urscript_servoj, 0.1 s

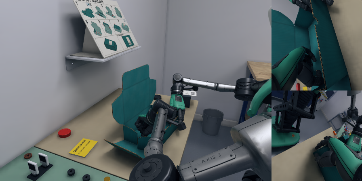R joints 54 30 -47 70 95 -99 -105, 478 -128 19, 4 17 -98, -69 72 9, 48, tips 15 52 118, 20 86 127, 4 145 110, -12 58 121, -25 61 109. L joints 55 43 -68 110 32 -66 2, 514 112 25, 32 38 -87, -60 79 13, 19, tips 19 -22 105, 17 -68 108, 6 -43 74, -10 -40 66, -21 -40 59. Torso joints 290. Base. Camera 66 636 521, 63 -69 -37, -74 -68 1
servoj([0.9464, 0.5207, -0.8204, 1.2280, 1.6506, -1.7257, -1.8387]) # right
rq_move(127) # right
set_thumb([0.015, 0.052, 0.118]) # right
set_index([0.020, 0.086, 0.127]) # right
set_middle([0.004, 0.145, 0.110]) # right
set_ring([-0.012, 0.058, 0.121]) # right
set_little([-0.025, 0.061, 0.109]) # right
servoj([0.9546, 0.7529, -1.1827, 1.9252, 0.5529, -1.1510, 0.0399]) # left
rq_move(205) # left
set_thumb([0.019, -0.022, 0.105]) # left
set_index([0.017, -0.068, 0.108]) # left
set_middle([0.006, -0.043, 0.074]) # left
set_ring([-0.010, -0.040, 0.066]) # left
set_little([-0.021, -0.040, 0.059]) # left
set_torso([0.290])
set_base([0.000, 0.000, 0.0000])

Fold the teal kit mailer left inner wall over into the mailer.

servoj([0.9462, 0.5157, -0.8263, 1.2146, 1.6436, -1.7224, -1.8359]) # right
rq_move(167) # right
set_thumb([0.013, 0.059, 0.116]) # right
set_middle([0.003, 0.144, 0.111]) # right
set_ring([-0.011, 0.050, 0.118]) # right
set_little([-0.024, 0.061, 0.109]) # right
servoj([0.9636, 0.7458, -1.1785, 1.9210, 0.5735, -1.1660, 0.0318]) # left
rq_move(208) # left
set_thumb([0.018, -0.024, 0.106]) # left
set_index([0.017, -0.067, 0.108]) # left
set_middle([0.006, -0.044, 0.073]) # left
set_base([0.000, 0.000, 0.0004])
